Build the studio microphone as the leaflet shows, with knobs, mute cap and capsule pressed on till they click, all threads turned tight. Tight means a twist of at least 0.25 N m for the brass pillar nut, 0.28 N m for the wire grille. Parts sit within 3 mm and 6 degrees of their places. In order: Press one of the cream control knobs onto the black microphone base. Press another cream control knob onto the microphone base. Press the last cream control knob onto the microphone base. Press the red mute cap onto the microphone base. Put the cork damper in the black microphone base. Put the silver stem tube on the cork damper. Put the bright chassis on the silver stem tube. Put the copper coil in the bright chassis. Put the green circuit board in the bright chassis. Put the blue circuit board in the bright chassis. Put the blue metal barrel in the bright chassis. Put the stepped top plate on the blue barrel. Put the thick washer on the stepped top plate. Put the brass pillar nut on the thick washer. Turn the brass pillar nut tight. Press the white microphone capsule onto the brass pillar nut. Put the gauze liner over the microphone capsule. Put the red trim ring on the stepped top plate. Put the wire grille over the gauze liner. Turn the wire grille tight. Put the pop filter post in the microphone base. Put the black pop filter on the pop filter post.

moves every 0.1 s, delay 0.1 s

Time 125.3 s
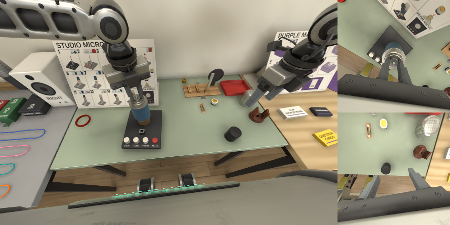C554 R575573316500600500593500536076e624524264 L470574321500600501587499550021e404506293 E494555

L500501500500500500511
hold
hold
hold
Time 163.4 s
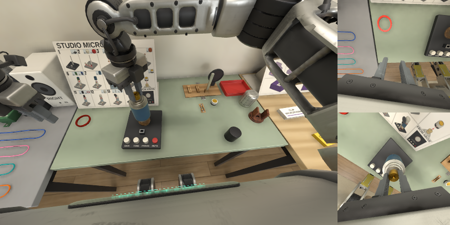C554 R470572321500600500554500584025e542515317 L406573299500600500599500485032e368523237 E494555

R500500500500557500500
R500500500500557500500
R500500500500557500500e499491498
R500500500500557500500
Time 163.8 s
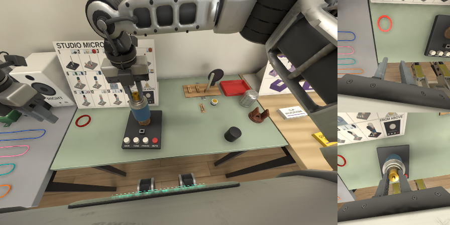C554 R470572321500600500600500503025e542512316 L406573299500600500599500485032e368523237 E494555

R500500500500557500500
R500500500500557500500
R501500500499558500500
R501500500499558500500
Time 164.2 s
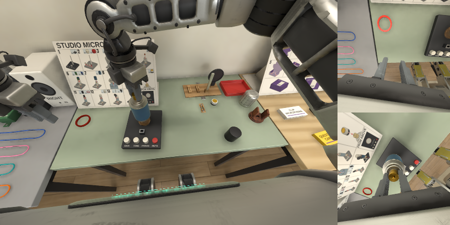C554 R470572321500600500568500426025e541509315 L406573299500600500599500485032e368523237 E494555

R501500500499557500500e498489497
R501500500499558499500
R501500500499558499500
R501500500500554500500
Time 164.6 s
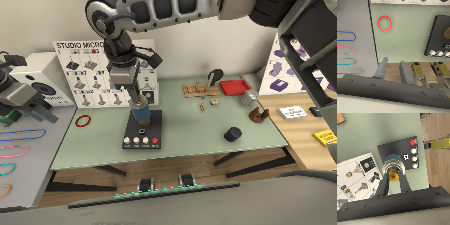C554 R470572321500600500489500401025e541505314 L406573299500600500599500485032e368523237 E494555

R501500499500535500500
R500500500
hold
hold
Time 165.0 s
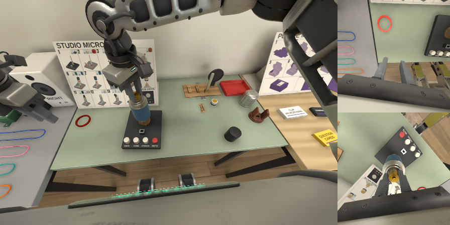C554 R470572321500600500450500413025e540502313 L406573299500600500599500485032e368523237 E494555

R499500500500508500500
R499500500500515500500
R500500500500511500500
hold
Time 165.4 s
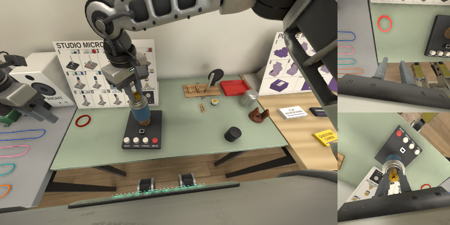C554 R470572321500600500440500420025e540502313 L406573299500600500599500485032e368523237 E494555

R500500500500501500500
hold
R500500500500503500500
R500500500500513500500
R500500500500521500500
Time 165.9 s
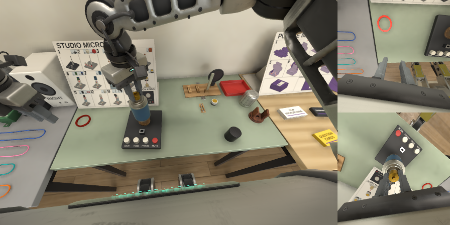C554 R470572321500600500438500422025e540502313 L406573299500600500599500485032e368523237 E494555

R500500500500516500500
hold
hold
R500500500500511500500
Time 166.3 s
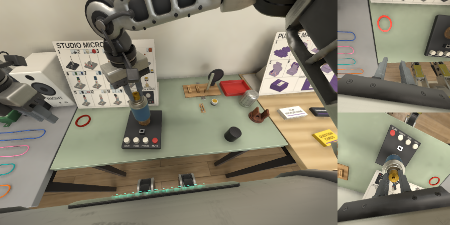C554 R470572321500600500424500435024e540501313 L406573299500600500599500485032e368523237 E494555

R500500500500519500500
R500500500500514500500
R500500500500506500500
hold
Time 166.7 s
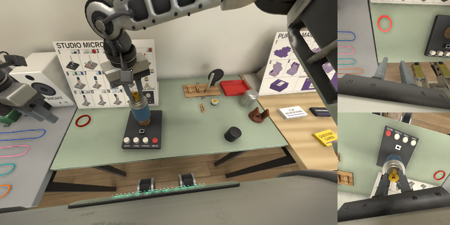C554 R470572321500600501415500448025e540500312 L406573299500600500599500485032e368523237 E494555

hold
R500500500500502500510
R500500500500501500509
hold
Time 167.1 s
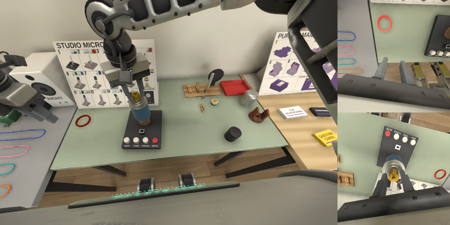C554 R470572321500600501413500450034e540500312 L406573299500600500599500485032e368523237 E494555

hold
R500494500
R500483500
R503472501
R507465502500498500500
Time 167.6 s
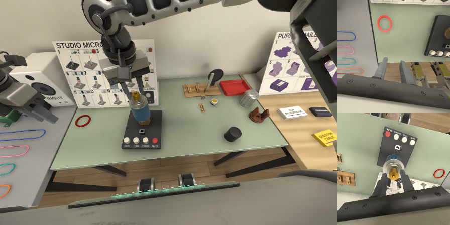C554 R470569321500600500413500450034e540499312 L406573299500600500599500485032e368523237 E494555

R517469506499491500500
R531481511500481500500e530494500
R544492515500474500500e541499501
R552498518500471500500
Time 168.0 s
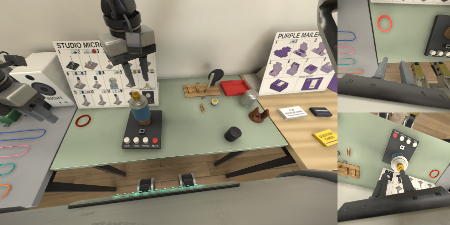C554 R475557323500600500419500442034e549494311 L406573299500600500599500485032e368523237 E494555

R556500520500470499500
R557500520500470499500
R557500520500471500520
R557501520500471500500
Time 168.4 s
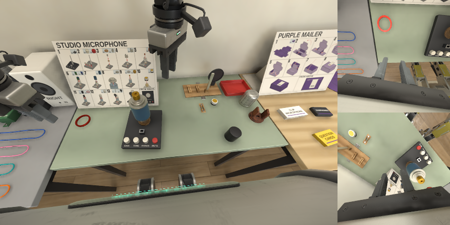C554 R501555332500600500456500410034e570497310 L406573299500600500599500485032e368523237 E494555

R555506519500470499500e539512488
R552514518500471499500e535513487
R547524516500474500500
R541536515500478500500
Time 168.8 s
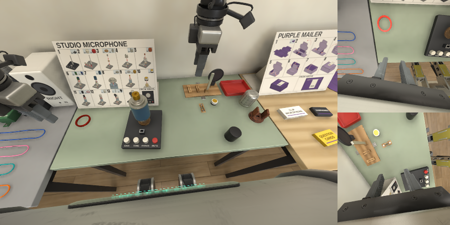C554 R525558340500600500498500400054e589503305 L406573299500600500599500485032e368523237 E494555

R535546513500482499500
R531551511500484499500
R529552510501484500500
R529552510501484500500
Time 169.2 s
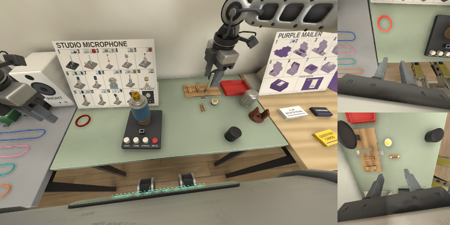C554 R540574345500600500525500403054e598514302 L406573299500600500599500485032e368523237 E494555

R529551510500484500500e507518496
R528550510500484500500 Le501498501
R524543509501486500500
R518533506501490500500
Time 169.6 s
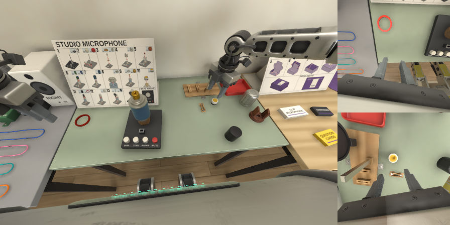C554 R554599350500600499550500413054e601522300 L406573299500600500599500485032e368523237 E494555

R511520503500494500500
R504507502
hold
hold
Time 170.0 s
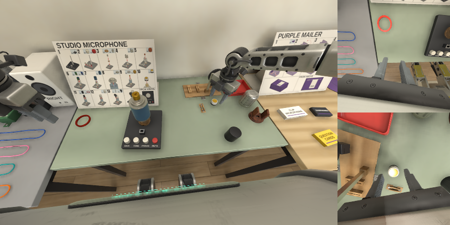C554 R560610352500600499559500419054e602527300 L406573299500600500599500485032e368523237 E494555

hold
hold
R500508500
R500515500
R500518499
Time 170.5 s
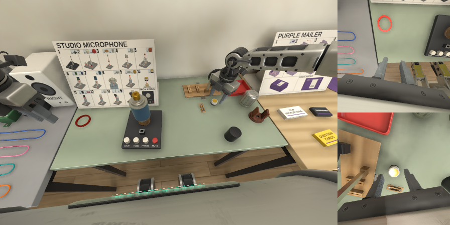C554 R560611352500600500559500419054e601528300 L406573299500600500599500485032e368523237 E494555

R500516499
R500509500501500500500
R500503500
hold
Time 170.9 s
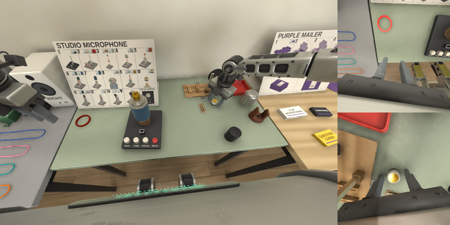C554 R559617352500600500559500419054e600531301 L406573299500600500599500485032e368523237 E494555

R500500500500500500460
R500500500500500500460
R500500500500500500460
R500500500500500500490
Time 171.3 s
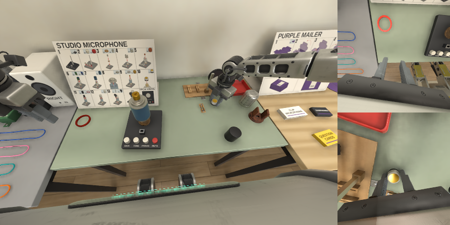C554 R559617352500600500559500419031e600531301 L406573299500600500599500485032e368523237 E494555

R500500500500500500490
R500499500500500500490
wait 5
R496487499500498500500
R490473497500497500500
R482459494500495500500
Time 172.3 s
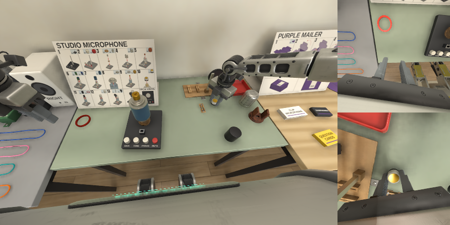C554 R559615352500600500560501420030e601530301 L406573299500600500599500485032e368523237 E494555

R476451491500492500500
R473446490499491499500
R472445490499491499500
R472445491499491500500
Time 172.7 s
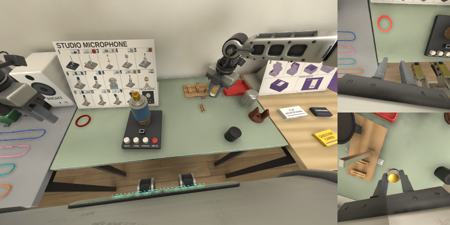C554 R549594349500600501568500426030e601522301 L406573299500600500599500485032e368523237 E494555

R472446490500491500500
R470447489500491500500e485476506
R467450489499491500500e481474507
R460458487499489500500
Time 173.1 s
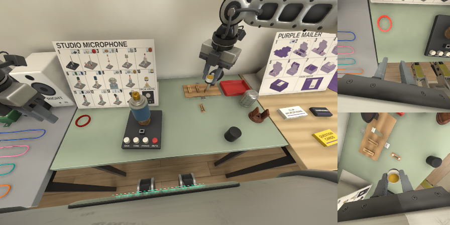C554 R537570344500600501577500436030e596512303 L406573299500600500599500485032e368523237 E494555

R452469483500486500500
R446483481500484500500
R443493480500483501500
R441499480500483501500e455494514
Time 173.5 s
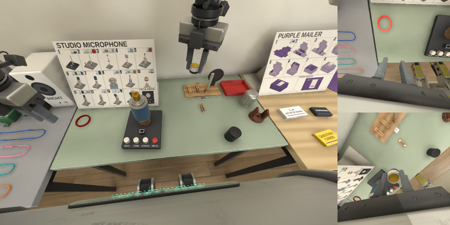C554 R520557338501600500587500450030e582504308 L406573299500600500599500485032e368523237 E494555

R441500480500483501500e451493511
R441500480500483500500
R442501480500483500500
R444504480500483501500
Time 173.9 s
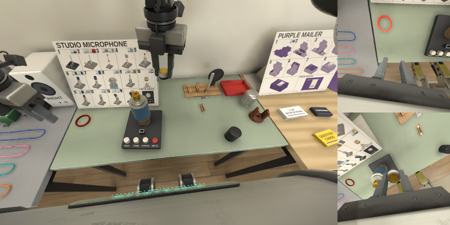C554 R491556328501600500597500477030e561501314 L406573299500600500599500485032e368523237 E494555

R449507482500485501500
R468515489500490501500
R488520496
R499515500
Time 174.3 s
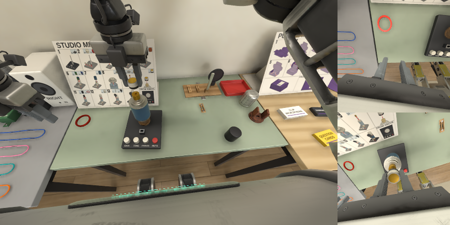C554 R470559321500600500600500499030e542504314 L406573299500600500599500485032e368523237 E494555

R501505501500500500500
hold
hold
R500501500
R500502500
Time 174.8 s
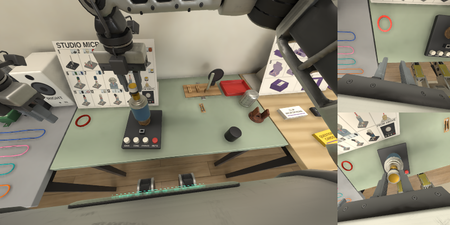C554 R470563321500600500600500499030e542506315 L406573299500600500599500485032e368523237 E494555

R500503500
R501504500
R501504500
R500504500
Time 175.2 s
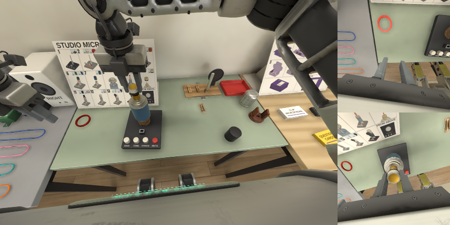C554 R470564321500600500600500499030e542506315 L406573299500600500599500485032e368523237 E494555

hold
hold
hold
R500504500
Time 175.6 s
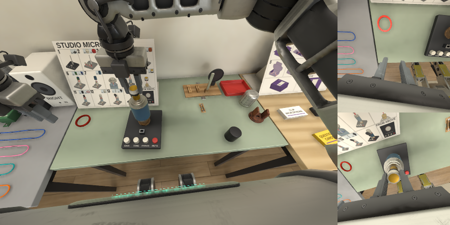C554 R470566321500600500600500499030e542507315 L406573299500600500599500485032e368523237 E494555

R500507500
R500509500
R500511500
hold
